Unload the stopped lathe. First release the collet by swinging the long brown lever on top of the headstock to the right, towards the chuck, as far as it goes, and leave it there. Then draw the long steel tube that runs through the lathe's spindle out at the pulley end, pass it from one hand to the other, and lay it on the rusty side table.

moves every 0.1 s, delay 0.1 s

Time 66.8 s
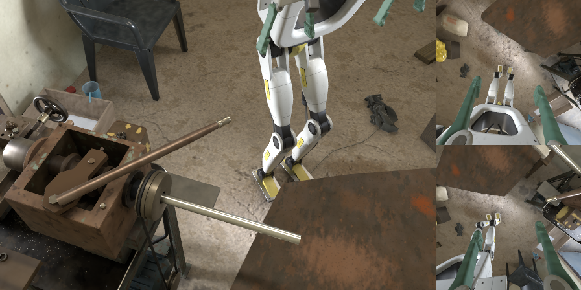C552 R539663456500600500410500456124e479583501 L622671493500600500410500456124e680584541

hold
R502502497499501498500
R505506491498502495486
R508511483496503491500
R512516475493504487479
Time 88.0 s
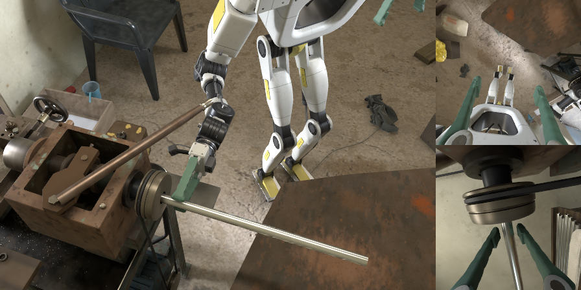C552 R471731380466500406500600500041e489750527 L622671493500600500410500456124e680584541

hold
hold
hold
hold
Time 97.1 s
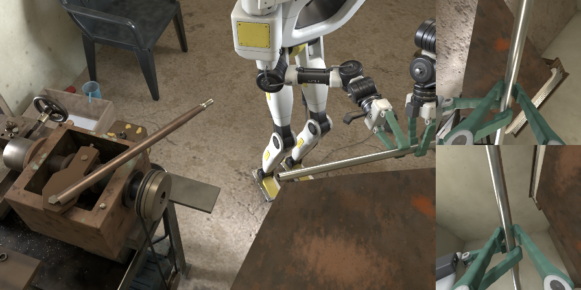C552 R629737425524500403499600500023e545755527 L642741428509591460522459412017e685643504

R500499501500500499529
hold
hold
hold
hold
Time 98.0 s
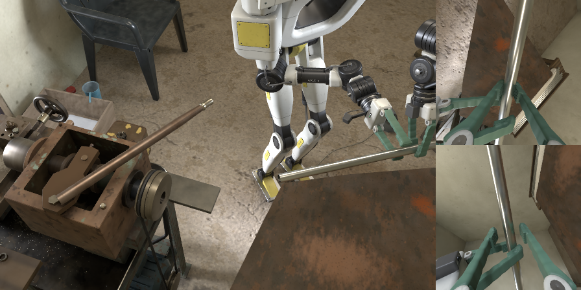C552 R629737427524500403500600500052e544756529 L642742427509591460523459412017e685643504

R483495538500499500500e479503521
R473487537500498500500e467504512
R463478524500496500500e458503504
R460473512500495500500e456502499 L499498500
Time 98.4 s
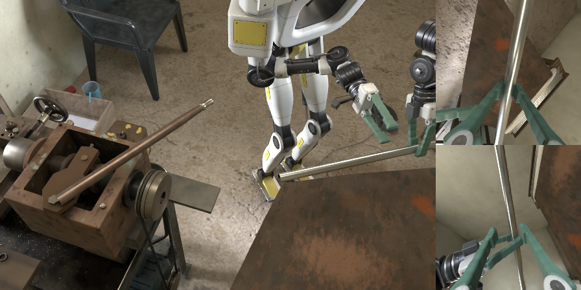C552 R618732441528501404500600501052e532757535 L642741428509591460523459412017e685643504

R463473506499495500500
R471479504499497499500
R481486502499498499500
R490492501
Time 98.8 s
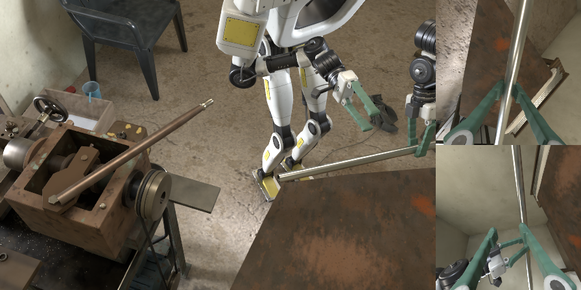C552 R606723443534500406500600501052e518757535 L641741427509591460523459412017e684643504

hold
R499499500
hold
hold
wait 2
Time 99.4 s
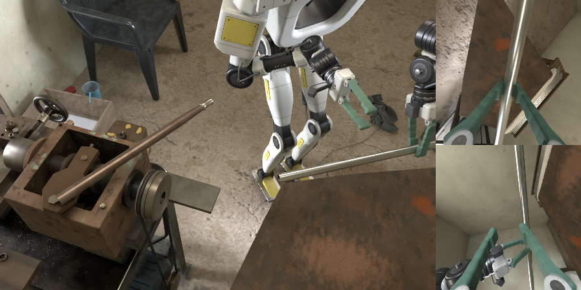C552 R605722443534500406500600500052e517757535 L642741427509591460523459412017e684643504

R500501500
hold
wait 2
R500502501 L500500501
R500508501e501505510 L500506501501500501500e503508498
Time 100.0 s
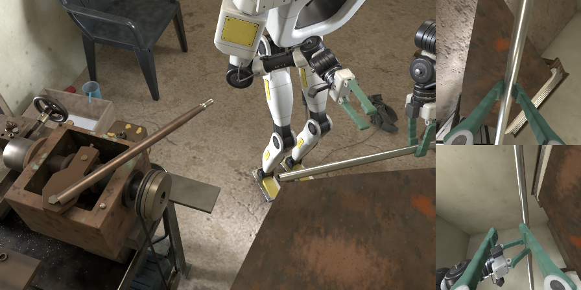C552 R605722443534500406500600500052e517757534 L642741427509591460523459412017e684643504

R499514501501500501500e503511518 L499513502e506517496
R499519501e505517521 L500519502e507524494
R500520501e505519519 L499519500500500500500e507524493
R500525500e503521518 L500523501e507528493
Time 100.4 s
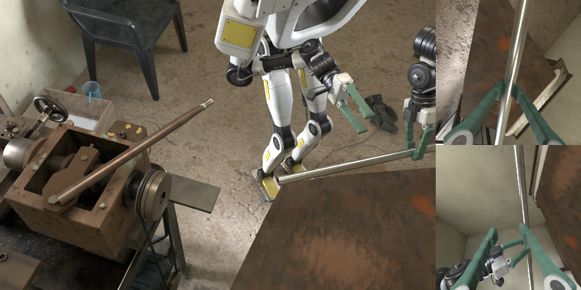C552 R604729443533502406499600501052e518763543 L641749428508592461523460411017e687653502

R500526500e502520516 L499524501e507529494
R500523501e502520512 L500521500e507526495
R500519501e503520509 L500517500e506523496
R500518500e503520509 L500517500e505523496
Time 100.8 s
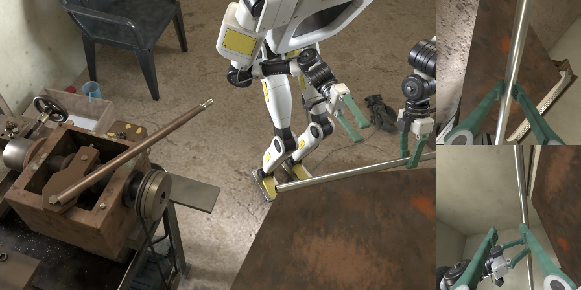C552 R605740443533501406499600501052e520772548 L642759428508592461523461411017e689665499

R500519500e503519509 L499518500e504523496
R499521500e502518508 L500519500e504523497
R500519500e502518507 L500518500e504522497
R500518500e502518506 L500516500e504521497
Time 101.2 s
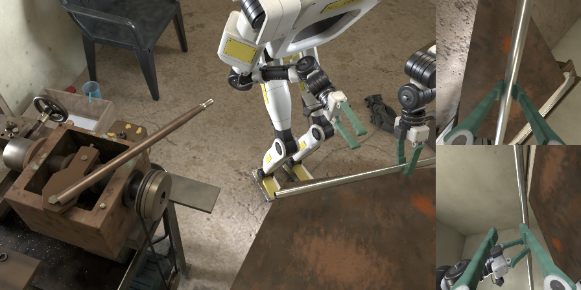C552 R604749443533501406499600501052e521779552 L641768428508592461523461411017e691675497

R500519500e502517507 L500516501e504521497
R500519501e502517507 L500517501e503521497
R500519501e501517506 L500517500e503521497
R500519500e501517506 L499517500e503522497
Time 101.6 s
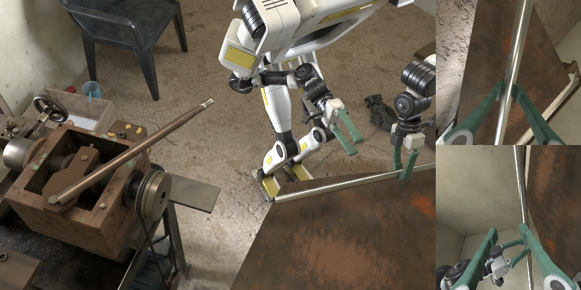C552 R605757443533501406499600501052e522787555 L642776428508592461523461411017e692685496

R500519500e501516506 L500518500499500500500e503522498
R500518500e501516506 L500517500e503521498
R500518500e501515506 L500517500e503520498
R500519500e501515507 L500517501e502520497
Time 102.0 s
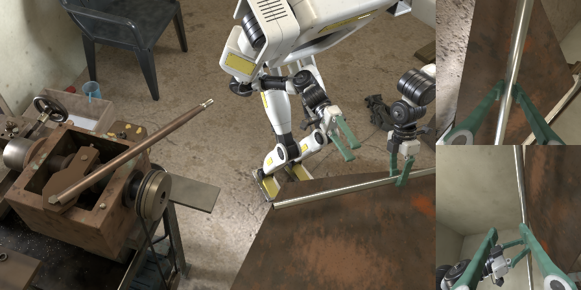C552 R605765443534501406500600501052e523793557 L641784427508592461523460411017e693694495

R500519500e501515507 L500517501e503521497
R500518500e501515507 L500516500e503521497
R500516500499500500500e503514508 L500514500e502520497
R500512501e505514509 L500510500e502517497
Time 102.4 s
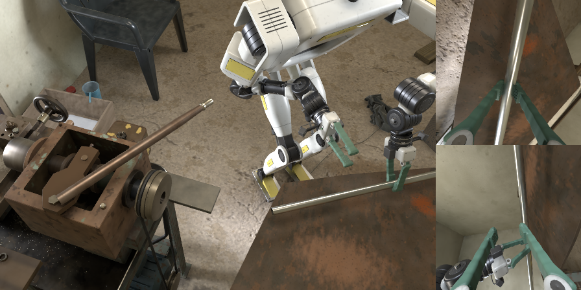C552 R605773443533501406499600501052e524800560 L642792427508592461523460411017e694704494

R500507501e505508508 L500504500e502511498
Re503501505 Le501505500
R500499500500500499500
hold
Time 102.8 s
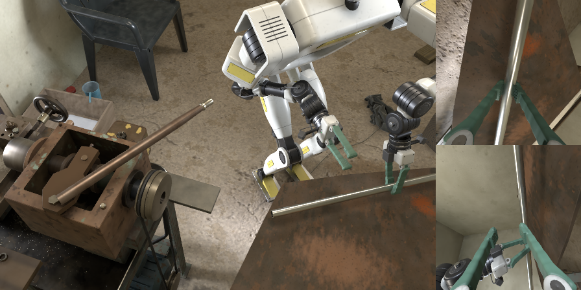C552 R605775443534500406500600500052e525801562 L642794427508592461523460411017e695707493

hold
hold
L499499500
L499499498499501500500e498492500
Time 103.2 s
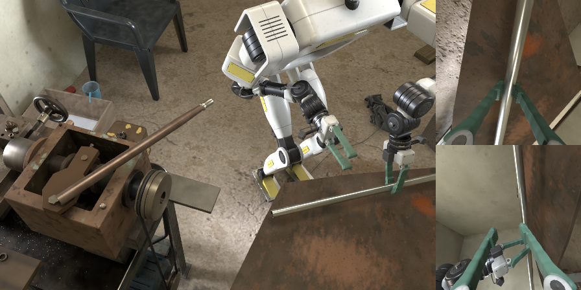C552 R605775443534500406500600500052e525801562 L642794427508592461523460411017e695707493

L498499495498502499500e497489500
L498499492498503499500e497490500
L497500489498503500500
L497500486498503500500
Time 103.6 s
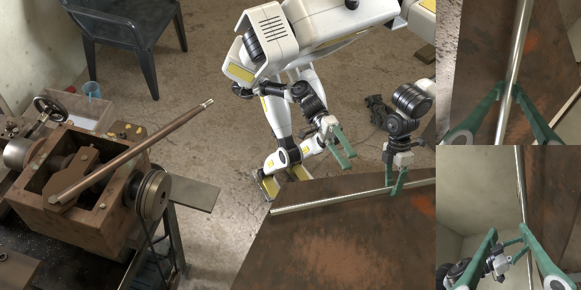C552 R605775443534500406500600500052e525802562 L641795424507590458519457412017e693704493

L496500483497505499500
L495501481496506499500
L494501479496506500500
L494501477496506500500e499510499
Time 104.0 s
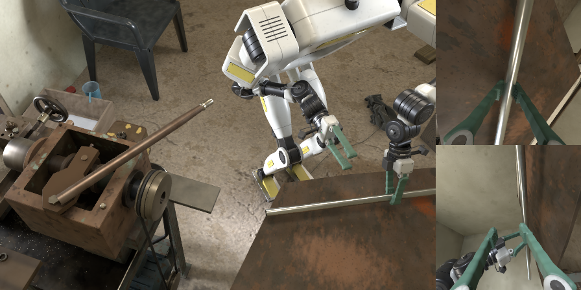C552 R605775443534500406500600500052e525802562 L639796416504588453511453412017e691705493

L495502477495506500500
L495503477495506499500
L495503477495506499500
L494502477495507500500
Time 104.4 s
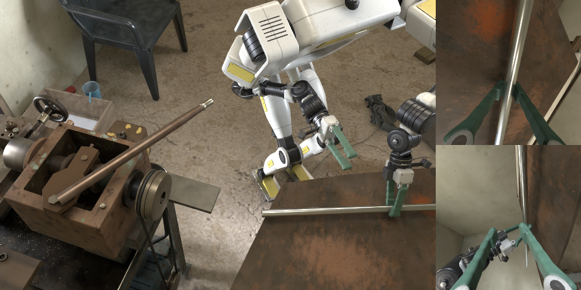C552 R605775443534500406500600500052e525801562 L636798405500585448501448415017e689709492

L494503478496507500500e498512499
L495504480496506500500e498516499
L495504483496504500500e497515499
L496503485497503500500e496513499
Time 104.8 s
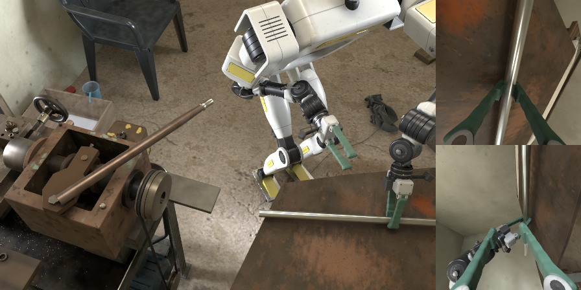C552 R605775443534500406500600500052e525801562 L634800396495582443493443418017e688715491

L496503489498503500500e498511500
L497502491498503500500
L498501494
L499501497499500500500e499506500
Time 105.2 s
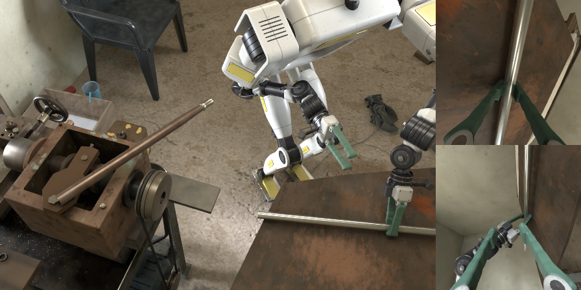C552 R605775443534500406500600500052e525801562 L633802392493581442489441420017e686718491

L499500499499500500500
hold
hold
hold
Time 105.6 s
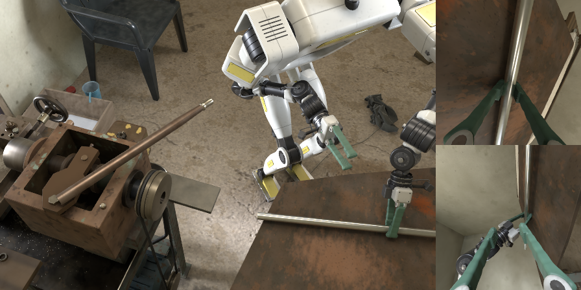C552 R605775443534500406500600500052e525801562 L633802392493580441489441420017e686720491

hold
L500498501
L500497502
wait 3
L500498500500500500510
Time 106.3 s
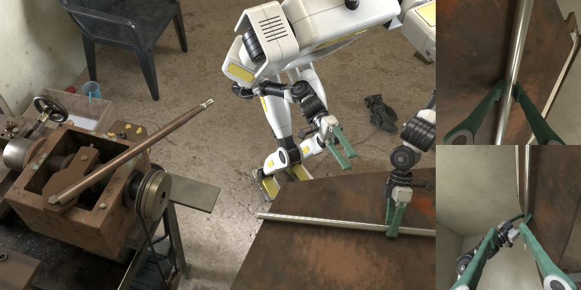C552 R605775443534500406500600500052e525801562 L633802392493581441489441420017e687720491

L500498500500500500503
hold
L499499501
L500499501500500500515
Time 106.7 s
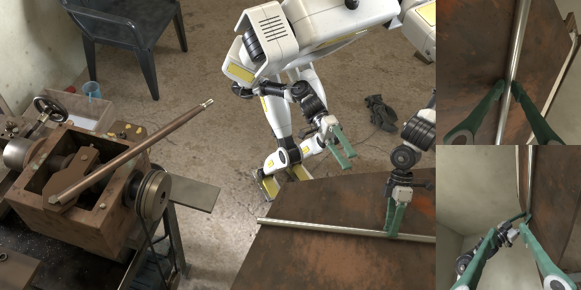C552 R605775443534500406500600500052e525801562 L633801392493580441489441420020e687719491

L500498501
L501495502
L500492505
L501486510
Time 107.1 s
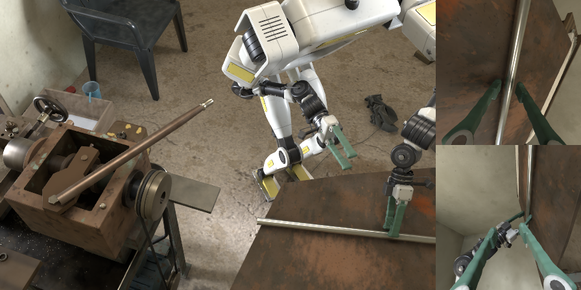C552 R605775443534500406500600500052e525801562 L633799393493580441489440420035e688718491

L502478516
L503469520500500500517
L503462523
L502460522
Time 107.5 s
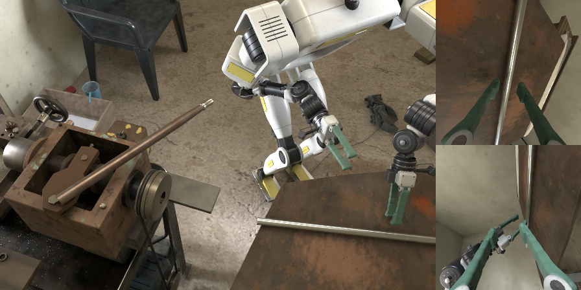C552 R605775443534500406500600500052e525801562 L634787401493580440489440421052e695710493

L502464520
L502473515
L501482510
L501491505
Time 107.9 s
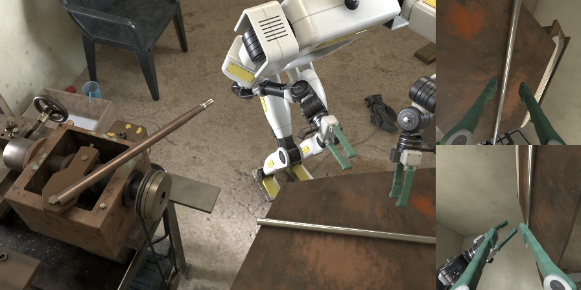C552 R605775443534500406500600500052e525801562 L635775407493580440489440421052e699704495

L500496502
hold
hold
hold
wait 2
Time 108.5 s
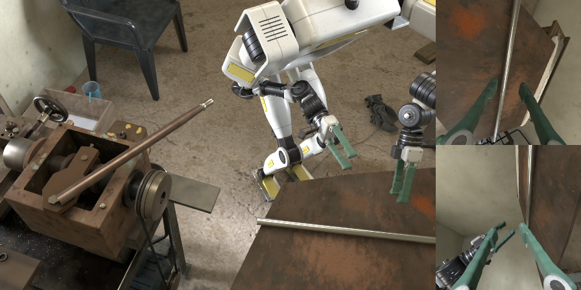C552 R605775443534500406500600500052e525801562 L635773408493580441489440420052e699702496

L501501499
L501502499
hold
hold
hold
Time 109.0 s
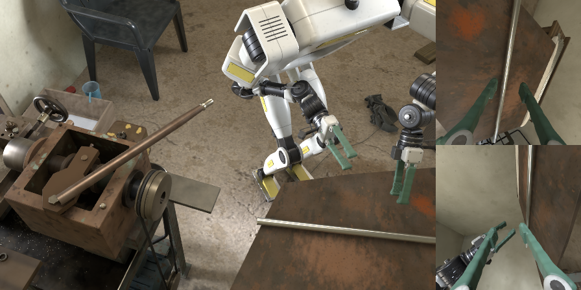C552 R605775443534500406500600500052e525801562 L635774408493580441489440420052e699702496

hold
hold
hold
hold
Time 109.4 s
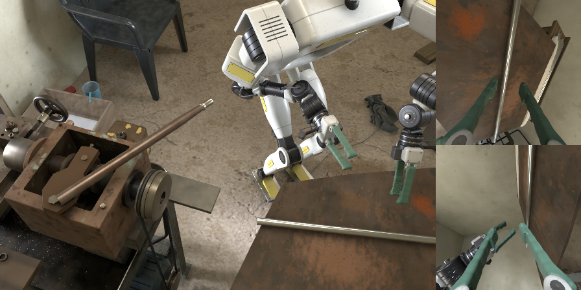C552 R605775443534500406500600500052e525801562 L635774408493580441489440420052e699702496

hold
hold
hold
hold
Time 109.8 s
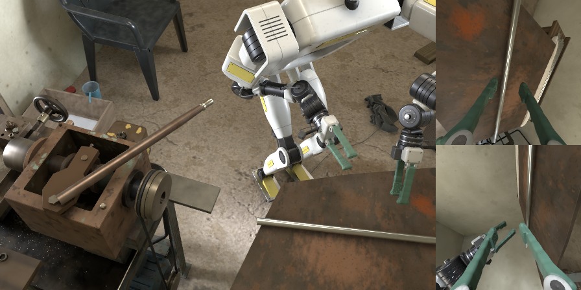C552 R605775443534500406500600500052e525801562 L635774408493580441489440420052e699702496

done
